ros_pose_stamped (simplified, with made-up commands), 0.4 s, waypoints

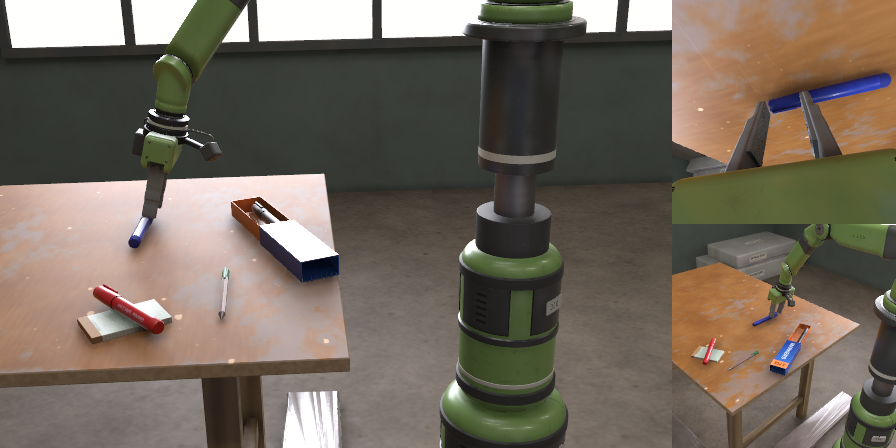R 569 -104 18, 26 0 -97, 0 100 0, 40. Camera 294 1181 457, -2 -94 -34, -100 3 -2
pose: {position: {x: 0.5692, y: -0.1044, z: 0.0183}, orientation: {x: 0.002, y: 0.991, z: -0.002, w: 0.132}}
gripper: {position: 0.0400}

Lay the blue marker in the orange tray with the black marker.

pose: {position: {x: 0.5684, y: -0.1050, z: 0.0163}, orientation: {x: 0.002, y: 0.991, z: -0.002, w: 0.131}}
gripper: {position: 0.0280}
